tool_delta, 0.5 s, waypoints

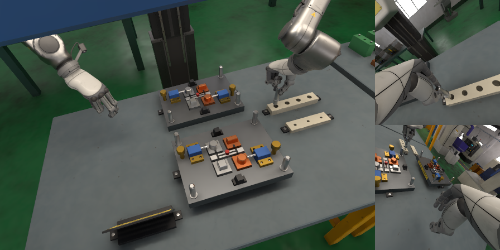R -326 488 538, 0 100 0, 81 0 -58, 40, tips 14 23 134, 26 79 135, 7 79 135, -11 43 71. L 258 539 621, 0 100 0, 46 0 -89, 2, tips 16 -37 134, 17 -62 135, 7 -47 73, -11 -44 64. Base. Camera 643, -8 74 67, 99 11 0

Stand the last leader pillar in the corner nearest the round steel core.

R500500500500500500501t500499500i500501500m501500500r500500500 L434433447500500500498t503468486i506532484m500499495r500498496 B500500500
